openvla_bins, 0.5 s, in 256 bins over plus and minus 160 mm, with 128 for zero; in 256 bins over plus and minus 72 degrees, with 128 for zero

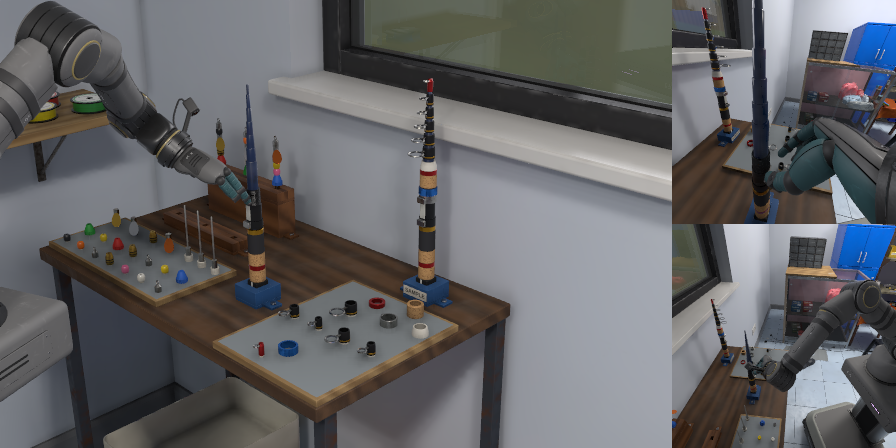R -156 -45 1564, 54 57 62, 56 30 -77, 14, tips 13 21 104, 13 58 105, 5 36 62. Base. Camera 748, -2 -92 -38

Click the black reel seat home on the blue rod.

122 122 105 108 70 108 21 128 131 127 128 124 127 128 128 128 128 128 128
